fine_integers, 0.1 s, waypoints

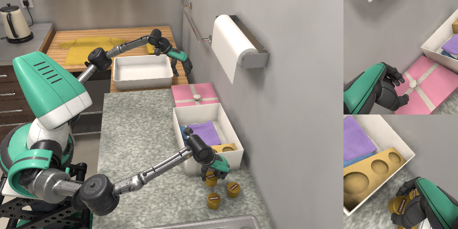R 737 -260 67, -11 -3 -99, 96 26 -12, 41, tips 15 15 124, 24 69 126, 6 73 125, -10 41 56, -22 41 51. L 706 278 187, 13 -3 -99, -97 20 -13, 29, tips 15 -25 124, 21 -68 126, 4 -69 126, -13 -69 121, -28 -71 109. Base. Camera 504 -867 890, 10 76 -64, 99 -13 0
73719,-25967,6667,-18629,-24373,1398,4103,1487,1495,12420,2397,6944,12554,635,7253,12515,-955,4145,5630,-2168,4114,5133,70621,27837,18676,-19227,23712,-1601,2861,1483,-2495,12440,2149,-6833,12555,388,-6879,12551,-1262,-6901,12114,-2782,-7065,10908,0,0,0

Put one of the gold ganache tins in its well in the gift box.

73662,-25920,8372,-18527,-24535,1320,2597,1604,2808,12222,2295,6229,12356,608,6450,12311,-1056,4336,5549,-2138,4115,5129,70650,27832,18628,-19330,23682,-1510,2799,1481,-2507,12441,2147,-6839,12553,390,-6885,12548,-1259,-6884,12109,-2774,-7070,10905,9,40,0
